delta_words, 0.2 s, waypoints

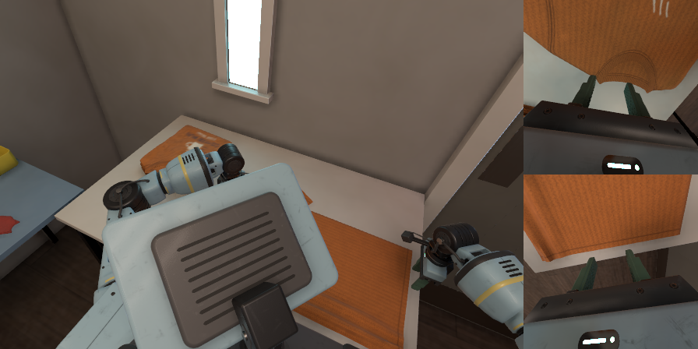R 501 773 382, -1 100 1, 41 0 91, 52. L -63 775 640, 0 100 0, -41 0 -91, 52. Base. Camera 887, 4 70 71, 100 -5 0

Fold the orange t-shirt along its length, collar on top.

R right 10 down 10 away 20 tipaway 0 close 3 L right 10 down 10 away 20 tipaway 1 tipright 1 B500500500
